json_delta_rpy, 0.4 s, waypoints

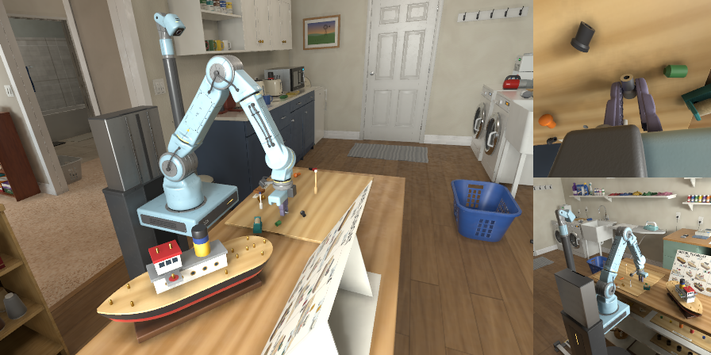R 487 21 876, 3 1 -100, -5 -100 -1, 16. Base. Camera 840 -836 1390, -40 83 -39, 91 41 -6

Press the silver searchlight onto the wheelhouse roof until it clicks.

{"arm": {"position": {"x": -17.5, "y": -70.7, "z": 82.2}, "rotation": {"roll": 0.7, "pitch": 12.4, "yaw": -20.4}, "grip": 0.00}, "base": {"forward": 0.0, "left": -0.1, "turn_left": 0.0}}
